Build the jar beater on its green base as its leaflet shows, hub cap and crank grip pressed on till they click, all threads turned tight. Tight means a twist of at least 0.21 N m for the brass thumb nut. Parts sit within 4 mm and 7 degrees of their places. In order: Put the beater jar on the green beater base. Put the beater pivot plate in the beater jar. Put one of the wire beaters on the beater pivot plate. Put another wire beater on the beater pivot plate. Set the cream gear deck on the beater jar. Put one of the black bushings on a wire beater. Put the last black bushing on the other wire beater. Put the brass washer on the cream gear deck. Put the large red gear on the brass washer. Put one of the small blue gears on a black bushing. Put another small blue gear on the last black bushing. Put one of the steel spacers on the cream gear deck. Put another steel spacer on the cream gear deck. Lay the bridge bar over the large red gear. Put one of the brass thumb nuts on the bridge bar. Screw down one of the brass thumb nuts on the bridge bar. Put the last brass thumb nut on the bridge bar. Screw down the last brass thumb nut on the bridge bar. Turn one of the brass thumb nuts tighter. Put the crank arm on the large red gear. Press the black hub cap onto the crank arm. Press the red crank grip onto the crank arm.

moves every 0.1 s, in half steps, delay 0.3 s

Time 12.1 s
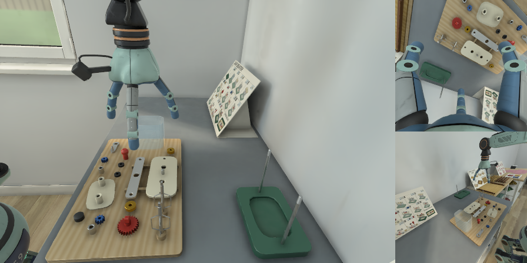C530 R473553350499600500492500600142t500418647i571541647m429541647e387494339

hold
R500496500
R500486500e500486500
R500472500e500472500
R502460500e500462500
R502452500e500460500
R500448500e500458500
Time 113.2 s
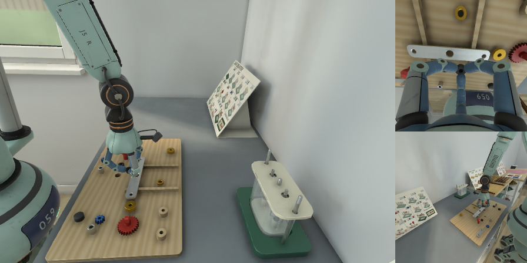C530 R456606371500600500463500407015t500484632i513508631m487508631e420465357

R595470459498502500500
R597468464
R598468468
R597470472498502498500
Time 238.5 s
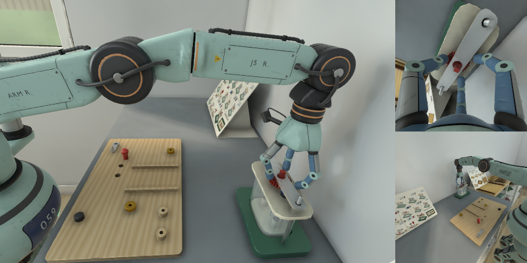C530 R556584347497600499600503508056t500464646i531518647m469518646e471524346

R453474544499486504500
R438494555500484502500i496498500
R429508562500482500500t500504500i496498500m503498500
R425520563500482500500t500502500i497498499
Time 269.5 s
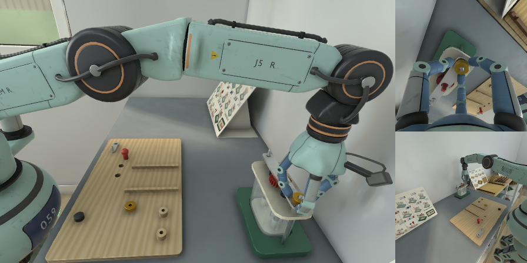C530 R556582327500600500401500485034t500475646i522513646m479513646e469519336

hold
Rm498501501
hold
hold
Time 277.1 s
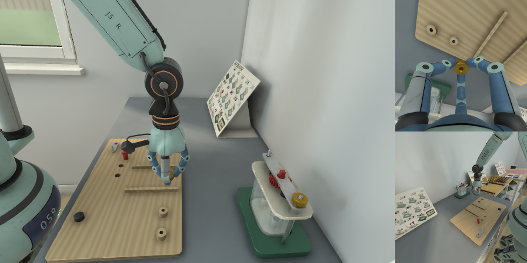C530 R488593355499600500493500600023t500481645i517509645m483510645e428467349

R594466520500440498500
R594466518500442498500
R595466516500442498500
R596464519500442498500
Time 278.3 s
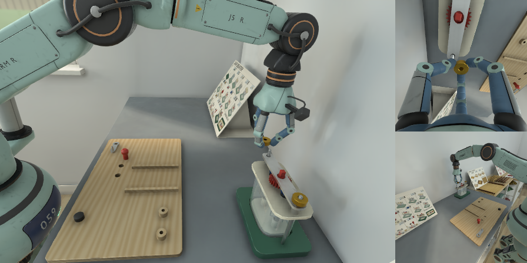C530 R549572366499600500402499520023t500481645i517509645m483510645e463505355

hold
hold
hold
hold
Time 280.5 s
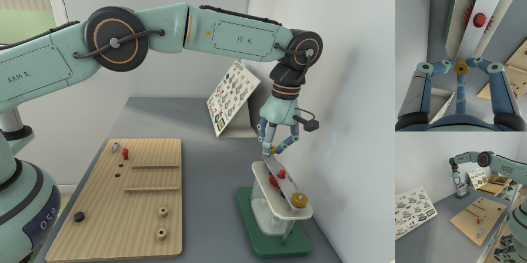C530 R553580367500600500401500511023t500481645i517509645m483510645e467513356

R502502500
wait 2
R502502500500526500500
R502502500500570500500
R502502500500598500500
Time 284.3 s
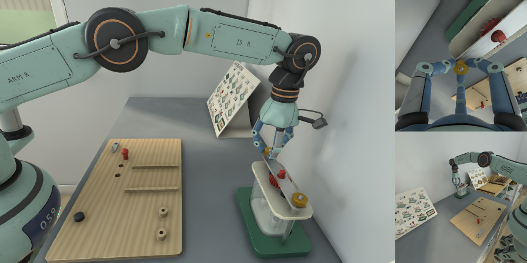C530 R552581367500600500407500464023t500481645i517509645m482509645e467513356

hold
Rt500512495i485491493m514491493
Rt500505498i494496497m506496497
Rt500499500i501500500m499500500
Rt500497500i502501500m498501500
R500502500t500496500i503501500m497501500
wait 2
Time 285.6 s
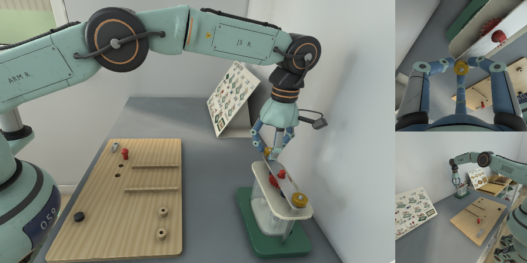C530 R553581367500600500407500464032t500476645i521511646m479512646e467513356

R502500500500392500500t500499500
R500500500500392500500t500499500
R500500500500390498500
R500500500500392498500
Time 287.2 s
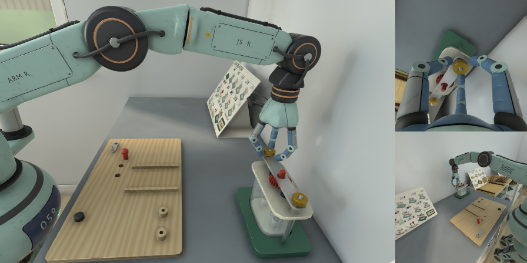C530 R553581367500600500597500523038t500473646i523513647m477513647e466513356

R500500500498392500500
R500500500498392500500
R500500500498392500500
R500500500500392500500
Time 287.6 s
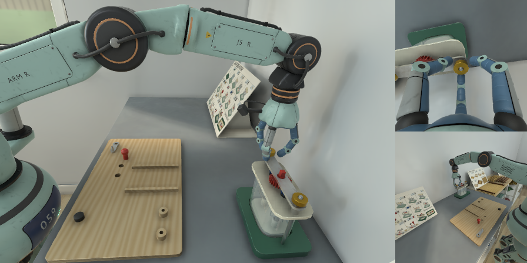C530 R553581367500600500550500587038t500473646i523513647m477513647e467513356

R500500500500394500500
R500500500498392500500
R500500500498392500500
R500500500500392500500
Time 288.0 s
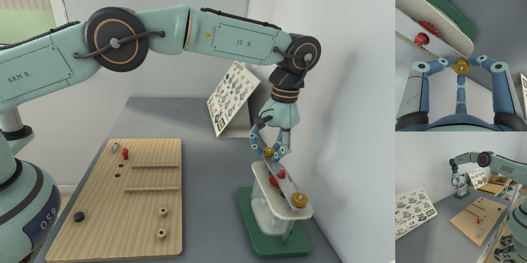C530 R553581367500600500469500595038t500473646i523514647m477513647e467513356

R500500500500396500500
R500500500500430500500
R500500500500472500500
R500500500
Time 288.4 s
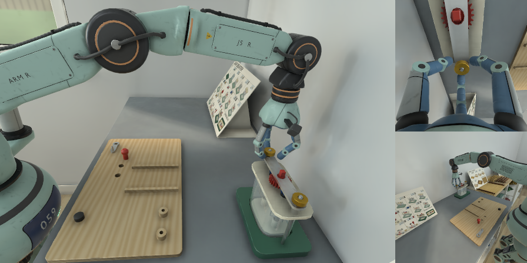C530 R553581367500600500409500542038t500473646i523514647m477513647e467513356

Rt500503500i497498500m503498500
Rt500507500i494497500m505497500
Rt500505498i493496497m507496497
Rt500505500i495497500m505497500
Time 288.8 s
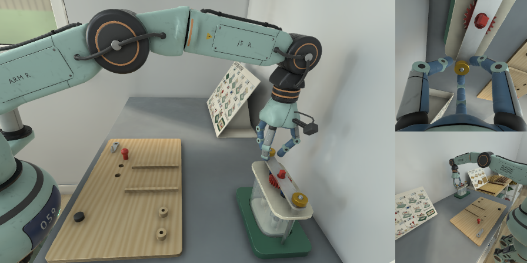C530 R553581367499600500401499510038t500473646i523513647m477513647e467514356

Rt500504500i500499500m500500501
Rt500502501i501500501m499501501
Rt500502499i494497497m506497497
Rt500508496i486492493m514492493
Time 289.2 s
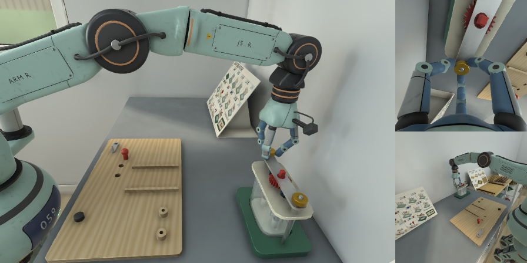C530 R553582367499600500401499511027t500479645i519511646m481511646e467514356

R500500500500504500500t500512494i481489490m518489490
R500500500500538498500
R500500500500580500500t500511494m517491490
R500498500500602500500t500512494i481490490m518490490
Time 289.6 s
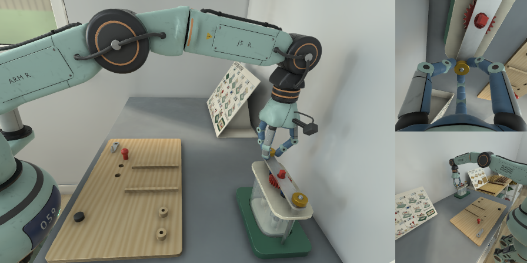C530 R553581367499600500401499511025t500481646i518511646m482510646e467514356

R502498500500606500500t500513493i480491489m518489489
R500498500502608500500t500513494
R500498500502608500500i479491489m517488490
R500498500500608500500
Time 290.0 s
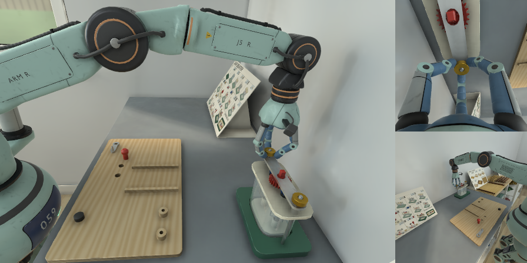C530 R553582367500600500425500566024t500481645i519509646m483511646e467513356

R500498502500610500500
R502498502502608500500
R502498500502608500500
R502498500500608500500
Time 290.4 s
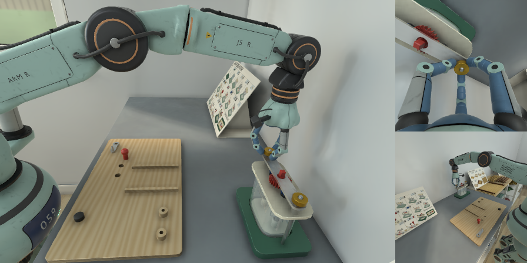C530 R553582367500600500498500600023t500481645i518509646m483510645e467513356

R502498500500608500500
R502498502502610500500
R502498500502608498500t500514493i479493489
R502498500500608498500
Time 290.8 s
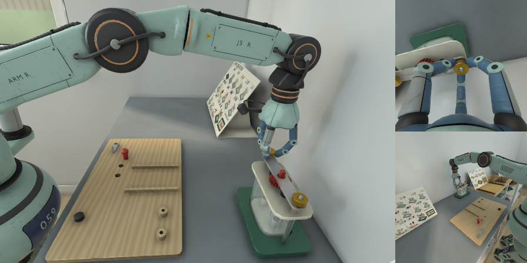C530 R553582367500600500572501569023t500480646i518509646m483509645e467513356

R502498500500608500500
R502498500502610500500
R502498500502610500500
R502498500500608500500
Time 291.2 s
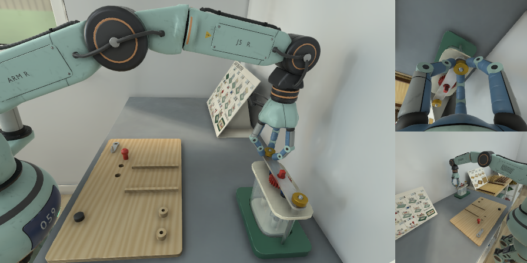C530 R552582367500600500600500495023t500480646i517509646m483509646e466513356

R502498500500608500500i481492490m519491490
R502498500500610498500
R502498500500608498500
R502498500502608500500
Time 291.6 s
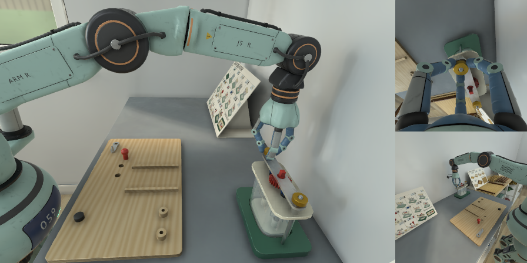C530 R552582367499600500563500422023t500480646i517510646m482509646e467513356

R502498500502608500500
R502498500500606500500
R502498500500608500500
R502498500500608500500
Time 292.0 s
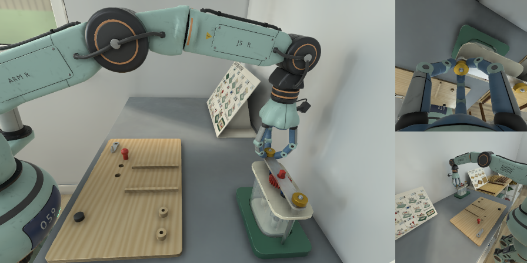C530 R553582367499600500485500401023t500481645i517510646m482509646e467513356

R500498500500606500500
R500498500500574500500
hold
R500498500500504498500
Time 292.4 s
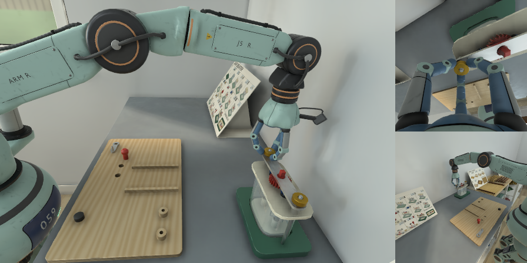C530 R553582367499600500418500443023t500481645i517510646m482510646e467514356

hold
R500498500500500500500
hold
hold
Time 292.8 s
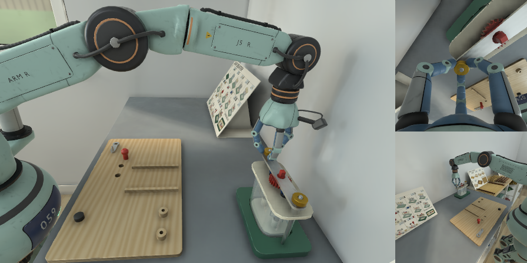C530 R553582367500600500407500463023t500481645i517510646m483510646e466513356

hold
hold
R502496500
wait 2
Rt500511495i484491491m517490491
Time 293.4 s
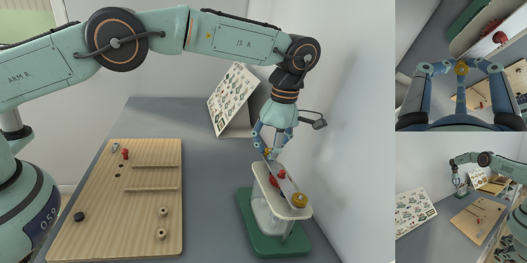C530 R553582367500600500407500463023t500481645i517510646m482510646e467513356

Rt500505498i493496497m507496497
Rt500499500i501500500m499500500
Rt500497500i502502500m498501500
Rt500495500i503502500m496502500
hold
Rt500498500
Rt500498500i502501500m498501500
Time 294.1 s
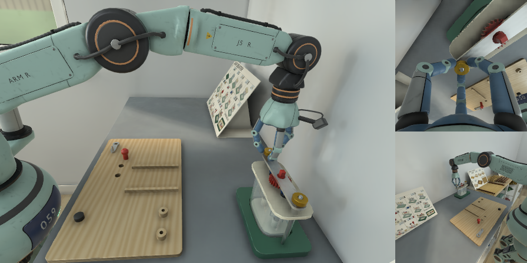C530 R553581367500600500407500463028t500480645i519512647m481511647e467513356

R500500500500498500500t500498501
R500500500500462500500
R500500500500418500500t500498501i501500500
R500500500498398500500i501500500
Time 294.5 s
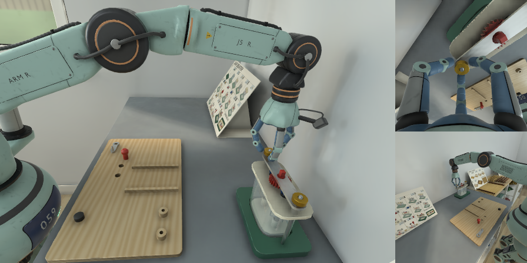C530 R553581367500600500407500462034t500476645i522513646m478513647e467513356

R500500500498392500500
R500500500500392500500
R500500498500392500500
R500500498500392500500
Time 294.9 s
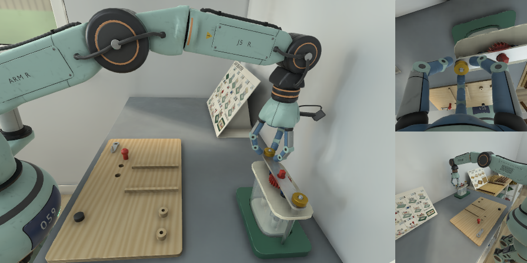C530 R553581367500600500446500416037t500474647i523513647m477513647e467513356

R500500500500392500500
R500500500500392500500
R500500500498392500500
R500500500498392500500
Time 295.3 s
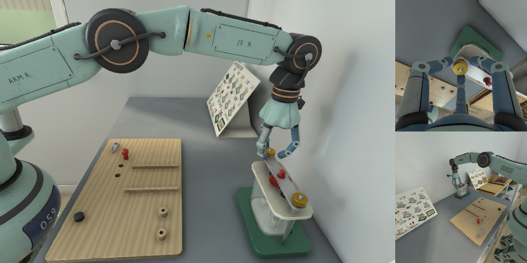C530 R553581367500600500525500403037t500473647i523513647m477513647e467513356

R500498502500394500500
R500500500500392500500
R500500500500390500500
R500500500498390500500
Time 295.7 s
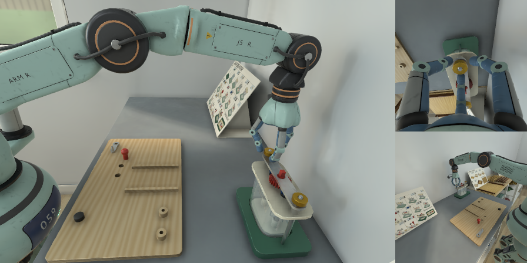C530 R553581367500600500588500453037t500473647i523513647m477513647e467513356

R500500500498392500500
R498500500500392500500
R500500500500390500500
R500498500498392500500
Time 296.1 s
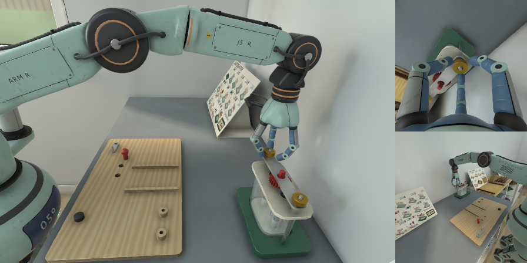C530 R553581367500600500594500533037t500473647i523513647m477513647e467513356

R500500500498392500500
R500500500500392500500
R500500500500392500500
R500500500498392500500
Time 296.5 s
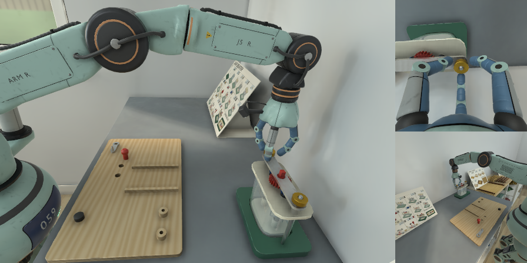C530 R553581367500600500539500592037t500473647i523513647m477513647e467513356

R500500500498392500500
R500500500500392500500
R500500500500394500500
R500500500498390500500
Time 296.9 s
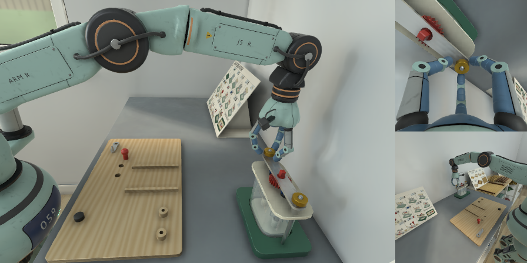C530 R553581367500600500458500591037t500473647i523513647m477513647e467513356

R500500500498394498500
R500500500500430498500
R500500500500474500500
hold
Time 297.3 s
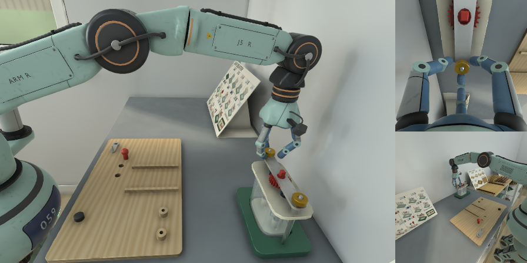C530 R553581367500600500405500531037t500473647i523513647m477513647e467514356

R500500500500500500500t500503500i497498500m503498500
Rt500507500i494497500m505497500
Rt500506498i493496497m507496497
Rt500505500i496497500m504498500
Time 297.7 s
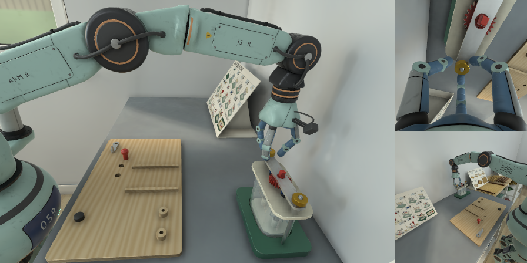C530 R553581367500600500400500510037t500473647i523513647m477513647e467513356

Rt500504500i501500500m500500501
Rt500502500i497498499m503498499
Rt500507496i488493494m512493494
Rt500513493i481489489m519489489
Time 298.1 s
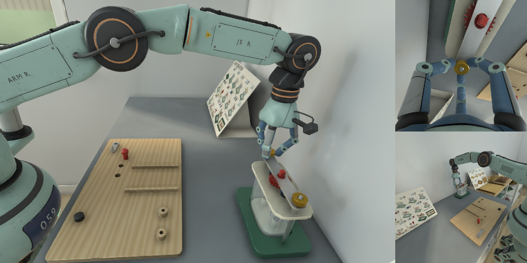C530 R553581367500600500401500510027t500480646i519511646m481511646e466513356

R500500500500502500500t500514493i480489489m520489489
R502498500500536500500t500513494
R502498500500580500500i482490490m519490490
R500498500502604500500i481490490
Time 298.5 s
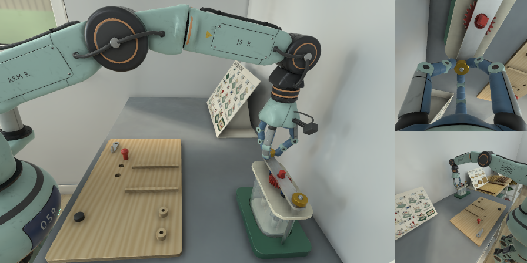C530 R553581367500600500401500510024t500481645i518510645m482510646e466513356

R500498500502608500500m517488490
R500498500500610500500
R500498500500610500500
R502498502502608500500
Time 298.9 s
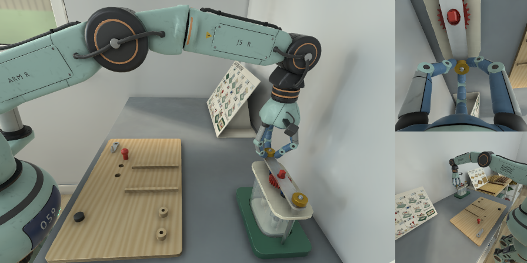C530 R553581367500600500424500565023t500482645i519509646m483511646e467513356

R502498502502608500500i479492489
R502498500500608500500
R502498500500610500500
R502498502502610500500
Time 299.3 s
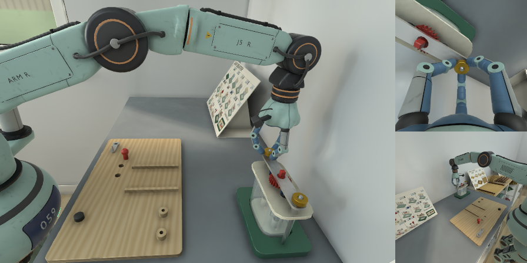C530 R553581367500600500497500600023t500481646i519509646m484510645e467513356

R502498502502608500500
R502498500500608500500t500514493i479494489m516490490
R502498500500608498500
R502498500500610498500
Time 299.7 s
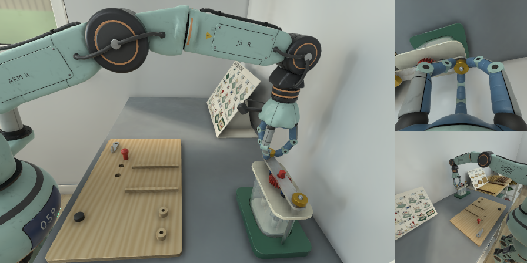C530 R553581367499600500572500570023t500480646i518509646m483510645e467513356

R502498500502610500500
R504498501502610500500
R504498501500608498500i481493490
R502498500500606498500
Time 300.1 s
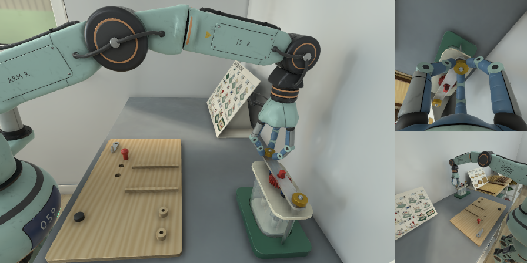C530 R552581367500600500600500495023t500480646i517510645m483509646e466513356

R502498498502610500500
R502498498502610500500
R502496498500610500500i483492491m519491490
R502496498500608500500
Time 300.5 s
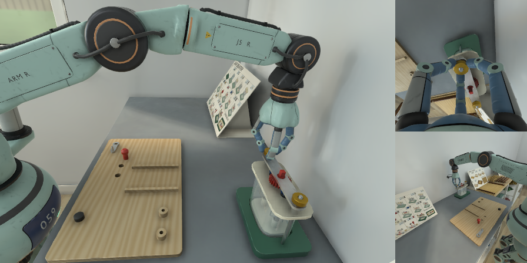C530 R552582368500600500564500423023t500481645i517510645m482509646e467513356

R502498498500608500500
R502498498500608498500
R502496500500608498500
R500496500500610500500
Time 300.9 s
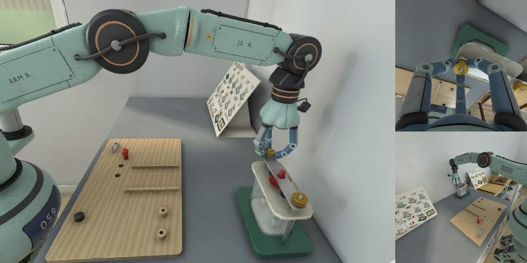C530 R553582367499600500486500401024t500481645i517510645m482509646e467514356

R500498500500606500500
R500496500500572500500
R500496500500528500500
hold
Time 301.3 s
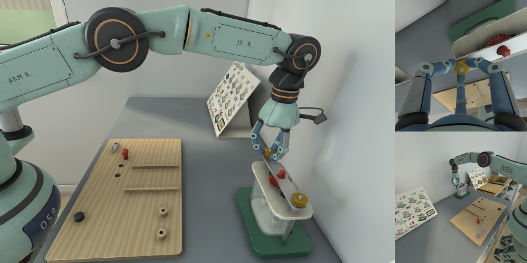C530 R553582367500600500418500443023t500481645i517510645m482510646e467513356

hold
Rt500508497i489494495m512493495
Rt500501499i498499499m502499499
Rt500498500i501501500m499501500
Rt500496500i503502500m497502500
